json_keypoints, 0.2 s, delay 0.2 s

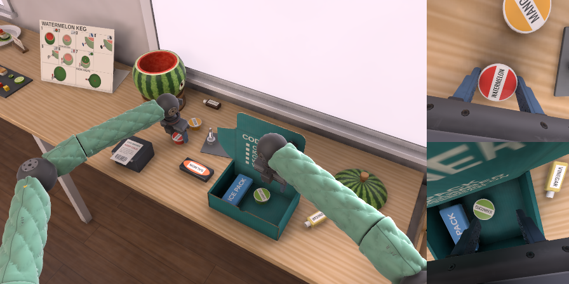R 847 -68 138, 19 -2 -98, -17 -99 -1, 60. L 989 399 21, 18 -1 -98, -6 -100 0, 57. Base. Camera 136 -271 1095, 60 35 -72, 47 -88 -5
{"right": {"points": [824.7, -64.8, 255.4, 854.2, -28.1, 138.0, 840.8, -107.1, 137.3]}, "left": {"points": [966.7, 400.2, 139.0, 986.2, 360.7, 20.9, 991.1, 437.6, 21.1]}, "base": [0.0, 0.0, 0.000]}

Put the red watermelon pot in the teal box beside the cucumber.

{"right": {"points": [810.7, -159.5, 231.3, 850.0, -127.1, 115.4, 820.5, -201.6, 112.4]}, "left": {"points": [967.5, 399.1, 135.0, 986.5, 361.2, 16.8, 991.3, 435.1, 17.0]}, "base": [-0.2, 0.2, 0.001]}
